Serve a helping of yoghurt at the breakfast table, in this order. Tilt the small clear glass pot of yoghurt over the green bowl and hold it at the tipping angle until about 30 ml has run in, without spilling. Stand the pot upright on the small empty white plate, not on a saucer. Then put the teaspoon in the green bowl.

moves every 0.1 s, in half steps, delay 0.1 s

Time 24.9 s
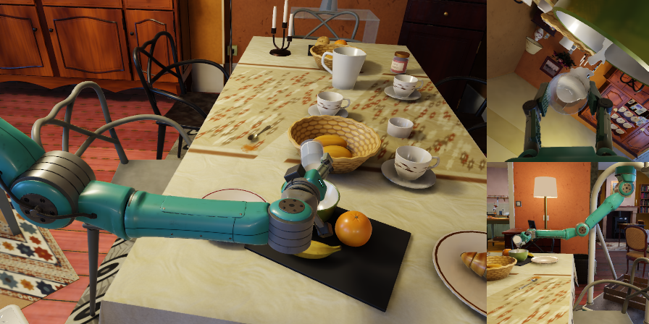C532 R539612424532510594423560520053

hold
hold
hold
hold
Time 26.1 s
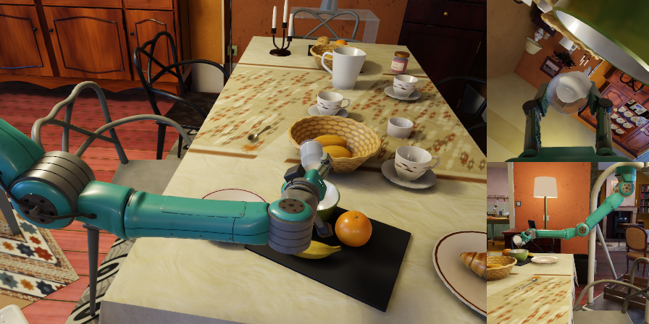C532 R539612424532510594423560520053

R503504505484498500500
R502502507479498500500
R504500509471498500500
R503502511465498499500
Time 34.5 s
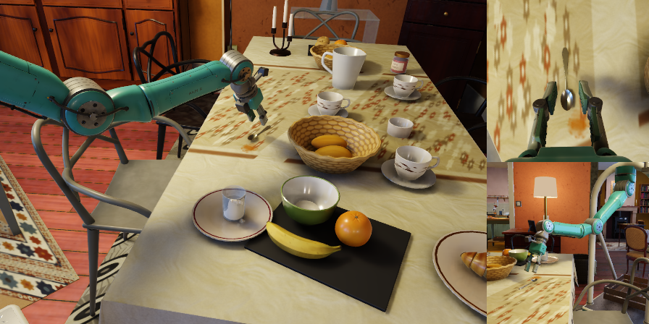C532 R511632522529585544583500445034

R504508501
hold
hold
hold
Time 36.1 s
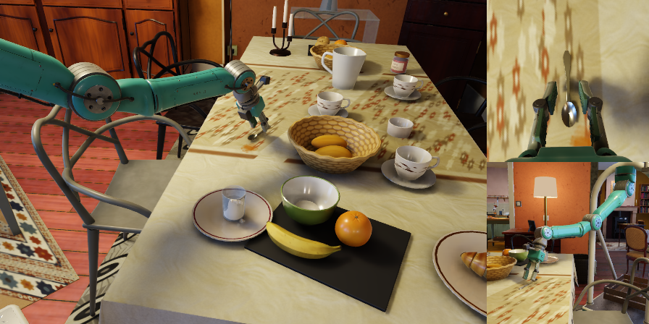C532 R513641527529585544583500445034

R508522508
hold
R503506503
hold
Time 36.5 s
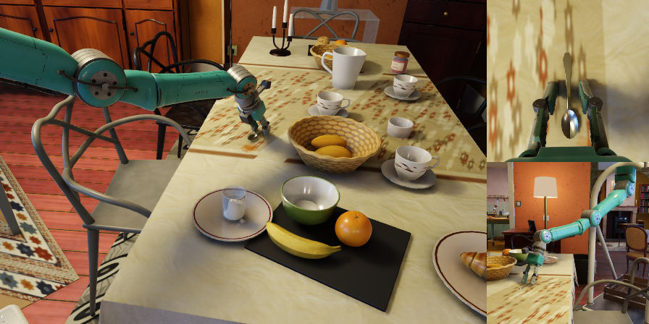C532 R514645529529585544583500445034

hold
R502508499
R502510499
hold
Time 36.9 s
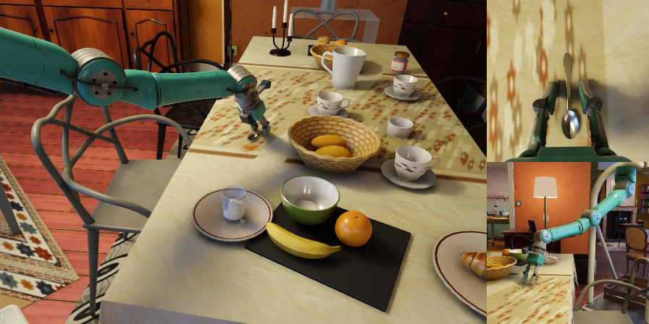C532 R514645529529585544583500445033

hold
R504508501500500500490
R504508501500500500490
R502508501499500502466
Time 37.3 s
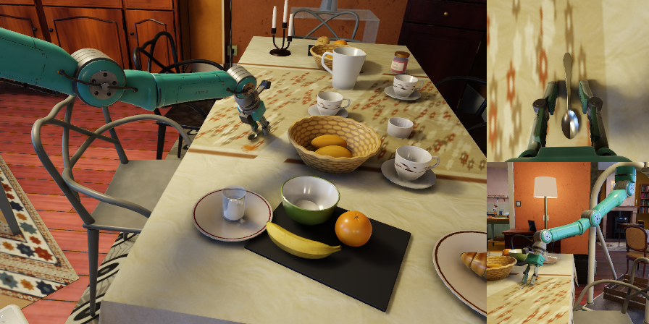C532 R514645529529585544583500445034

hold
hold
R502508501500500500500
hold
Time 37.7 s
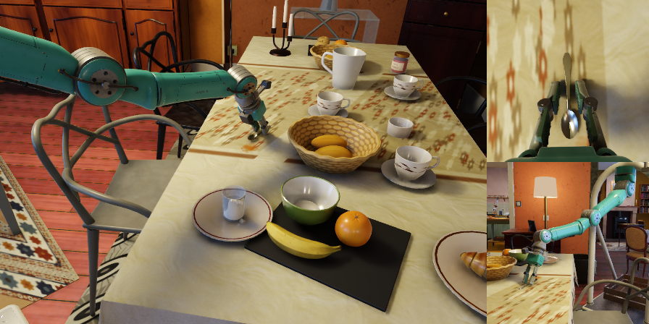C532 R514645529529585544583500445021

hold
hold
hold
hold
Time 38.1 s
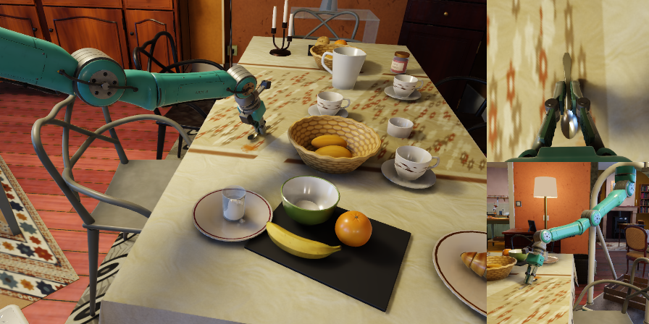C532 R514645529529585544583500445008

hold
R502500501
R502488499
R507466490500506500500
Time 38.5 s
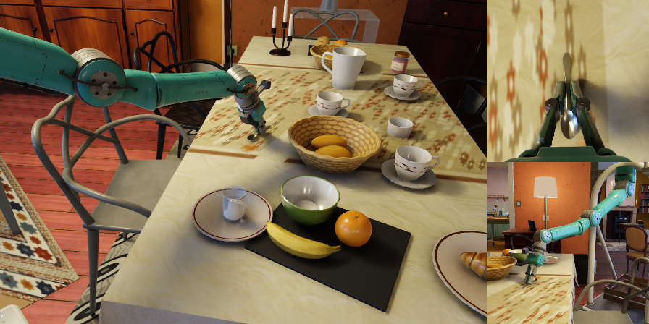C532 R514645529529585544583500445008

R513452477502514499500
R516442459502522499500
R517436447502526499500
R520440437503530497500
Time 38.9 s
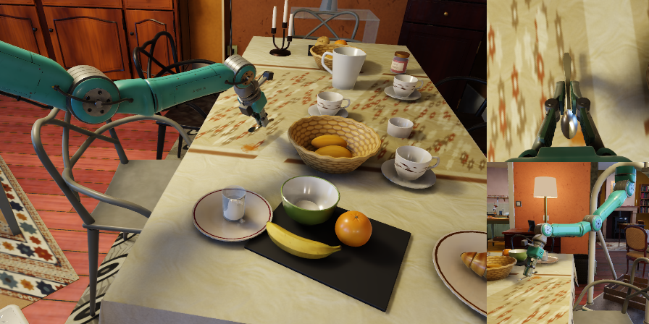C532 R515634524534584542578500437008

R524452430503532497500
R525466424503534497500
R526478420504534495500
R525492418504534495500
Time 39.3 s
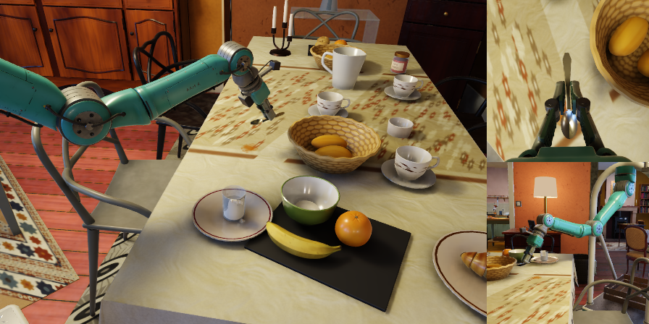C532 R519622509545582535561500421008

R526500416502534494500
R526500416502534492500
R526500416502534492500
R525502418502534494500
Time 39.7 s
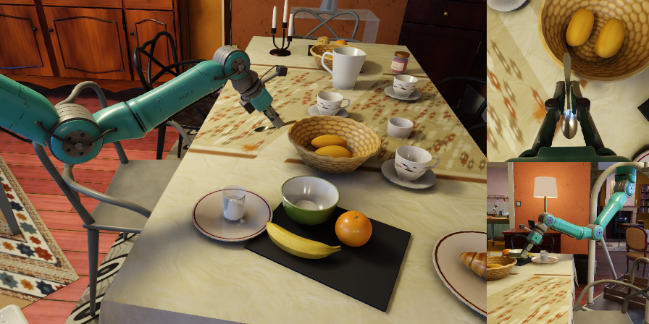C532 R524620490556579524539500408008

R525502418502534494500
R524502415500534494500
R524500415500534494500
R526502416500534494500
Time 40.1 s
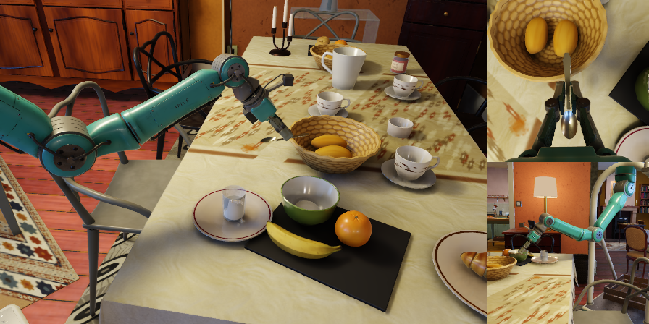C532 R529619472565576510515500401008

R525502418500534494500
R523500417498534493500
R523500417498534493500
R523500417498534493500
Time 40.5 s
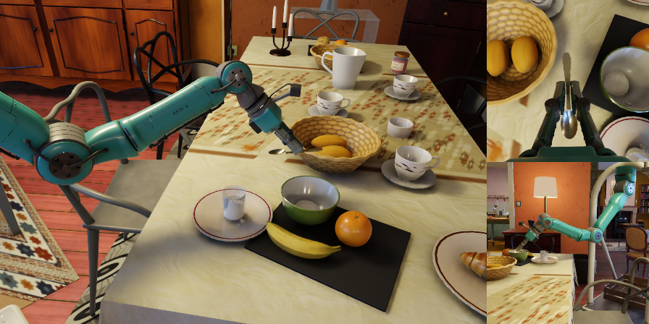C532 R533618454569572493489500401008

R524500415498534493500
R523500417498532493500
R522502421497532495500
R518502434497528495500
